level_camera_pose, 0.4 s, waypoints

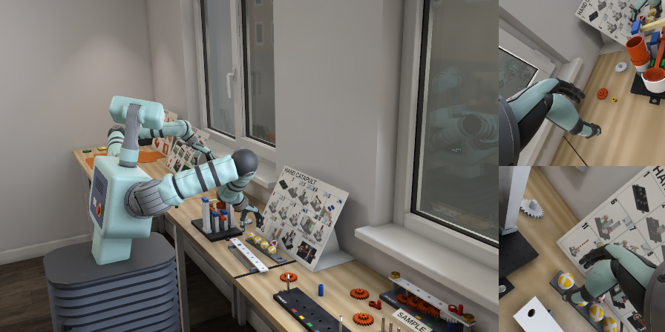R -17 753 1773, 0 100 -1, 83 0 56, 58, tips 13 4 104, 18 75 106, 3 75 105. L -226 598 2139, 0 100 0, -100 0 4, 57, tips 12 -5 105, 18 -74 105, 3 -74 105. Base. Camera 816, -1 27 96, 100 3 0
R496688693500600499583500556058t500500500i500500500m500500500 L443650785500600500400500504057t500500500i500500500m500500500 B500500500

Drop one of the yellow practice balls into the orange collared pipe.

R496692693500600500583500555049t500506500i500497499m500495500 L443649785
